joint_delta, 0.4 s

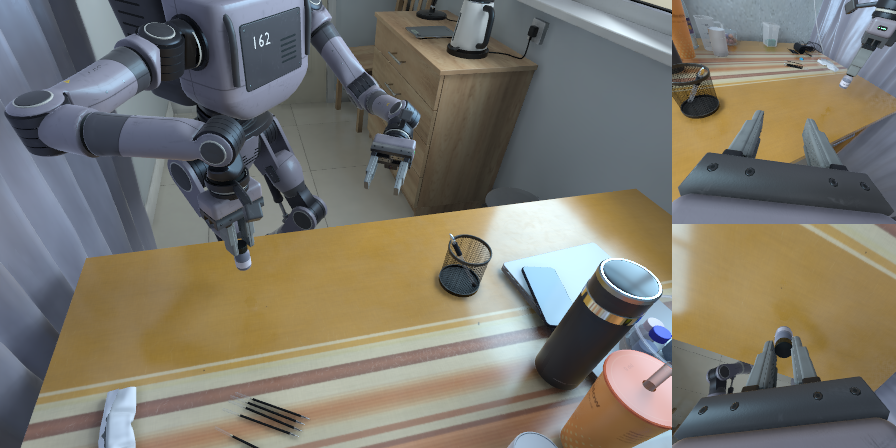R joints 72 78 -72 105 -94 91 37, 397 -430 116, 0 0 -100, -20 -98 0, 24. L joints 45 4 -45 74 -103 47 -46, 530 -120 118, 22 -91 -35, -97 -24 0, 56. Torso joints 308. Camera 811 -779 624, -39 64 -66, 84 54 3

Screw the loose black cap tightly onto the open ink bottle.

R553337465471482532506476 L420510532493570446369500
